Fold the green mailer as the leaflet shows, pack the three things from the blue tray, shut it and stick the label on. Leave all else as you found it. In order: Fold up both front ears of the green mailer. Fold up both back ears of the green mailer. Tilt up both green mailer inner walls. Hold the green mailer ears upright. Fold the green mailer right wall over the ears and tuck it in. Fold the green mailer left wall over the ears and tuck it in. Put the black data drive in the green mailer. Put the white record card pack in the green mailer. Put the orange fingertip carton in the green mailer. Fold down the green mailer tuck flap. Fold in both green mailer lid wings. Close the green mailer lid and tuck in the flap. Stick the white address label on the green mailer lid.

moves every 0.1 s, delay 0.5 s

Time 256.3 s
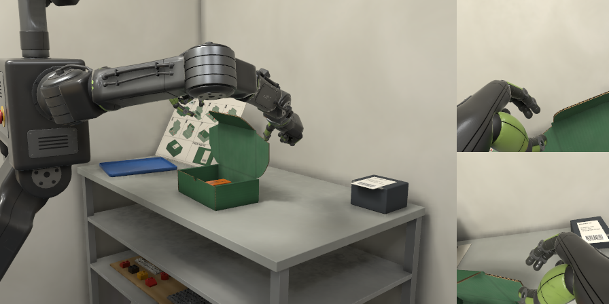C512 R534560579465565568589502545032t515523625i523571626m506571626r490541566l478539560e494510471 L475547640569572494433561458032t515477625i524430626m507429625r490459566l479460558e358548667

L508512513484500504500
L509515512483499503500
L510517511482499502500
L510517511482499502500
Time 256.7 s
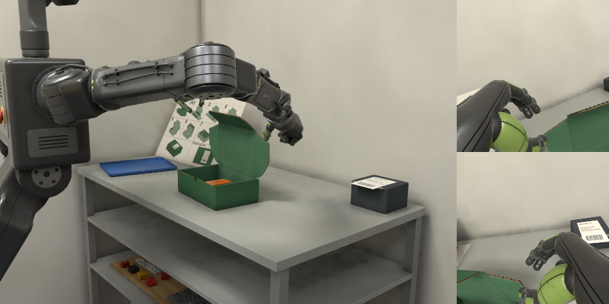C512 R534560579465565568589502545032t515523625i523571626m506571626r490541566l478539560e494510471 L474547651555581480424539448032t515477625i524430626m507429625r490459566l479461559e357540669

L510517511483499502500
L510516510484500502500
L506509506490500501500
hold
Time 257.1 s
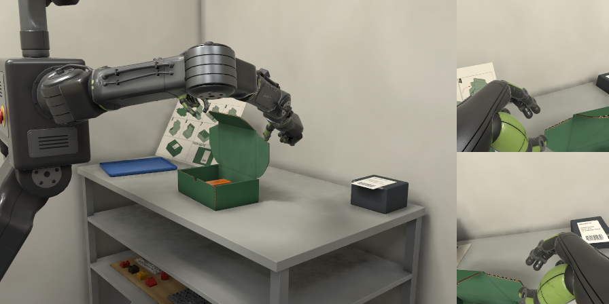C512 R534560579465565568589502545032t515523625i523571626m506571626r490541566l478539560e494510471 L478552656549577460421519441032t515477625i524430626m507429625r490459566l479461559e360541669

hold
hold
hold
hold
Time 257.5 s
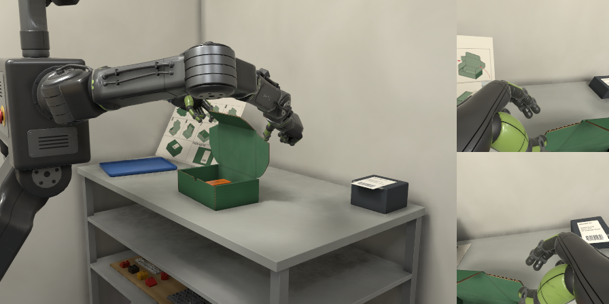C512 R534560579465565568589502545032t515523625i523571626m506571626r490541566l478539560e494510471 L482559661547566441421501438032t515477625i524430626m507429625r490459566l479461559e365545668

hold
Re501511498
Re501517496
Re501519496
